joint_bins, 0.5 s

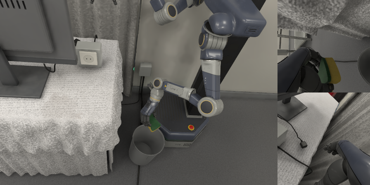R joints -47 92 44 70 -63 -97 -12, 590 -46 1085, 0 0 -100, 100 0 0, 96, tips 15 -12 123, 21 106 124, 4 106 125, -13 107 122, -28 104 102. L joints 90 45 -137 101 -6 -86 71, 303 343 588, -33 36 -87, -86 -49 12, 44, tips 16 -13 125, 21 -73 125, 4 -71 126, -13 -67 122, -28 -67 109. Torso joints 467. Camera 479 971 1617, -8 -63 -77, -100 2 10

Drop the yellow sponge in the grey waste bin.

128 128 128 128 128 128 128 255 128 128 128 128 128 128 128 128 128 128 128 128 128 128 128 115 83 128 35 114 180 161 76 128 128 128 128 128 128 128 128 128 128 128 128 128 128 128 128
